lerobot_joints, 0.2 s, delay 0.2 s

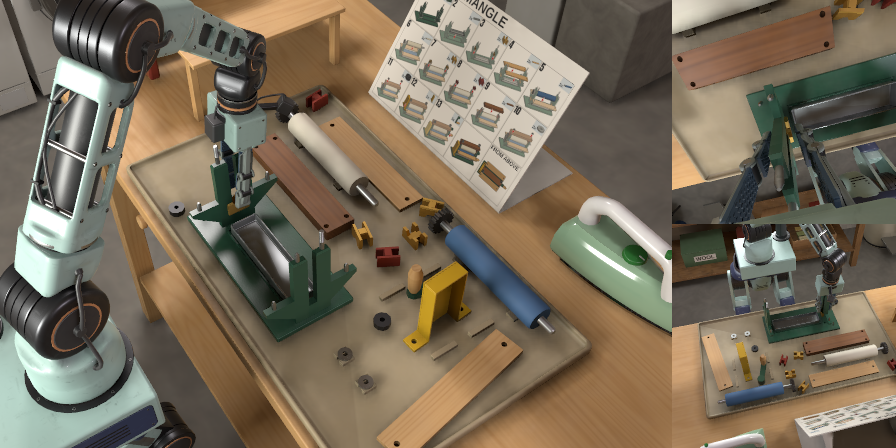R joints -13 24 18 111 -5 52 33, 395 210 103, -12 0 -99, -1 -100 0, 38. Torso joints 367. Base. Camera -9 -695 1112, 37 55 -75, 83 -56 0
{"j1.pos": -13.0, "j2.pos": 24.1, "j3.pos": 17.8, "j4.pos": 110.6, "j5.pos": -4.7, "j6.pos": 52.2, "j7.pos": 33.2, "grip.pos": 28, "t1.pos": 367.0, "forward.pos": 0.0, "left.pos": 0.0, "turn_left.pos": 0.0}

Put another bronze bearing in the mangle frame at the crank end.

{"j1.pos": -11.7, "j2.pos": 16.9, "j3.pos": 18.8, "j4.pos": 103.5, "j5.pos": -2.4, "j6.pos": 66.9, "j7.pos": 29.9, "grip.pos": 22, "t1.pos": 367.0, "forward.pos": -0.1, "left.pos": 0.1, "turn_left.pos": 0.0}
